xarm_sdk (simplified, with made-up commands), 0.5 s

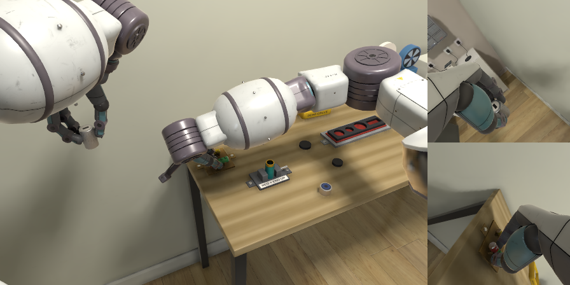R 774 2 28, -5 -57 -82, 100 -9 0, 1, tips 21 42 153, 24 73 155, 9 55 84. L 761 302 262, 0 1 -100, -29 -96 0, 20, tips 21 -37 153, 34 -76 155, 9 -78 154. Base. Camera 152 292 643, 71 -33 -62, -46 -88 -6
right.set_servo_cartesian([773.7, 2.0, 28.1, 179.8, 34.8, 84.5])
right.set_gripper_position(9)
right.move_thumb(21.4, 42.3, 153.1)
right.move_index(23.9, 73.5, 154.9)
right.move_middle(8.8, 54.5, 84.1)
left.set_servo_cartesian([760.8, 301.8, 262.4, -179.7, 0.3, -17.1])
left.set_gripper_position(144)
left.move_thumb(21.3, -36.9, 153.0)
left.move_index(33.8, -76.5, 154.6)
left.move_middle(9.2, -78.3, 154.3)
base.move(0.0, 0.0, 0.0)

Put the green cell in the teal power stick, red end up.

right.set_servo_cartesian([771.5, -0.2, 43.5, 179.8, 33.6, 84.8])
right.set_gripper_position(0)
right.move_thumb(23.5, 59.2, 148.1)
right.move_index(26.8, 56.7, 149.0)
right.move_middle(8.8, 54.5, 78.8)
left.set_servo_cartesian([760.5, 301.7, 262.6, -179.7, 0.3, -17.1])
left.set_gripper_position(35)
left.move_thumb(23.4, -50.9, 149.1)
left.move_index(32.5, -68.3, 151.6)
left.move_middle(8.9, -71.6, 151.2)
